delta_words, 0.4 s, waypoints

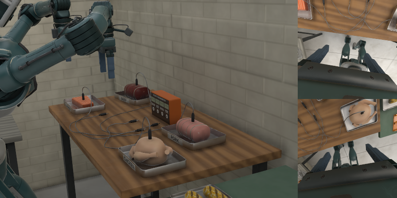R -159 282 1419, 0 100 0, 33 0 -94, 110. L -347 260 1667, 0 100 0, 33 0 -94, 110. Base. Camera 1446, -1 26 96, 100 5 0

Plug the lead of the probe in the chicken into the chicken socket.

R left 1 L left 1 tipaway 0 B574478471
